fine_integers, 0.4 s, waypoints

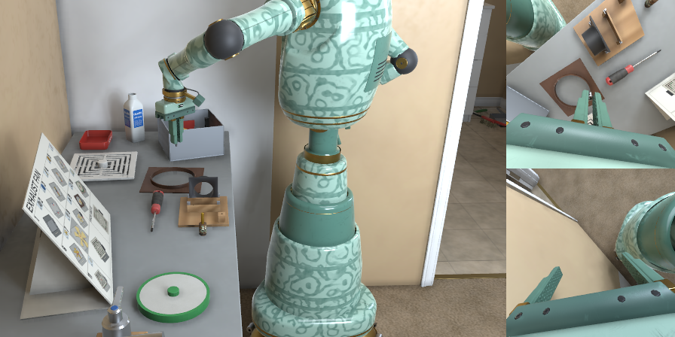R 12 -276 799, -29 -20 -94, -1 98 -21, 110. L 313 422 963, 0 -1 -100, 30 95 -1, 10. Base. Camera -556 1741 1579, 39 -82 -41, -90 -43 2
1208,-27615,79914,-331,-28313,3019,11000,31318,42209,96344,4758,30991,-133,953,0,0,0

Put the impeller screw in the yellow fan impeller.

1193,-27617,79906,-332,-28314,3017,11000,39815,34175,97077,-967,31326,-74,623,1,-22,3
